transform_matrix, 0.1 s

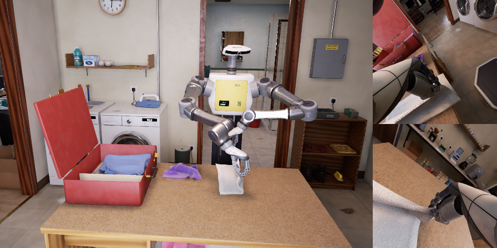R 787 22 110, 10 6 -99, 19 98 7, 0, tips 19 51 131, 28 63 136, 6 60 135, -11 55 131. L 434 4 109, -1 11 -99, -6 99 11, 0, tips 19 -52 131, 25 -60 135, 5 -58 134, -11 -50 129. Base. Camera 2141 -136 729, -96 -8 -27, -9 100 1
right matrix: -0.977 0.191 0.100 0.787 0.197 0.979 0.057 0.022 -0.087 0.075 -0.993 0.110; gripper: 0.000; thumb: 0.019 0.051 0.131; index: 0.028 0.063 0.136; middle: 0.006 0.060 0.135; ring: -0.011 0.055 0.131
left matrix: -0.998 -0.058 -0.012 0.434 -0.059 0.992 0.110 0.004 0.005 0.111 -0.994 0.109; gripper: 0.000; thumb: 0.019 -0.052 0.131; index: 0.025 -0.060 0.135; middle: 0.005 -0.058 0.134; ring: -0.011 -0.050 0.129
base: 0.000 0.000 0.000

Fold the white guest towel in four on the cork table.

right matrix: -0.969 0.214 0.127 0.788 0.225 0.971 0.082 0.014 -0.105 0.108 -0.989 0.102; thumb: 0.023 0.083 0.111; index: 0.021 0.039 0.125; middle: 0.005 0.047 0.129
left matrix: -0.998 -0.058 -0.009 0.434 -0.059 0.987 0.148 -0.004 0.000 0.149 -0.989 0.100; thumb: 0.023 -0.083 0.112; index: 0.021 -0.036 0.123; middle: 0.005 -0.049 0.129; ring: -0.011 -0.049 0.129
